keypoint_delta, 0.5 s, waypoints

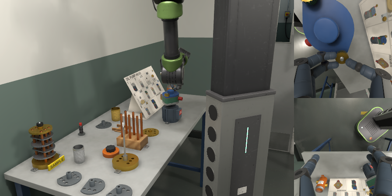R 475 393 1646, 0 100 0, -34 0 -94, 120, tips 0 -69 145, 12 68 147, -12 68 146. L 159 462 1617, 0 100 2, -57 -2 82, 16, tips 0 14 127, 12 -22 131, -12 -16 130. Base. Camera 646, -1 30 95, 100 3 0

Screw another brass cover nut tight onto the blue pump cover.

R499500500502500504498500496t500500500i500500500 L493480495478501521521501475t500518502i500490500m500483500 B500500500
